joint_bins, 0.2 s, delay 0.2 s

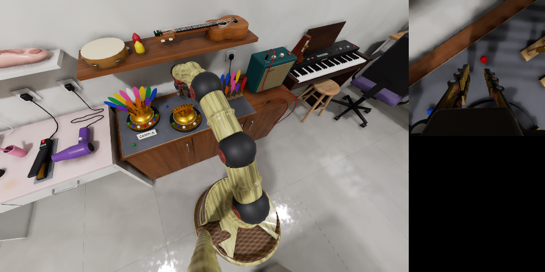R joints -8 43 20 57 -15 44 44, 864 74 59, 31 -14 -94, -44 -90 -1, 34. Torso joints 33. Base. Camera 45 173 808, 49 -15 -86, -29 -96 0

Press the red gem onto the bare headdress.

130 132 126 124 128 130 125 66 128 128 128 128
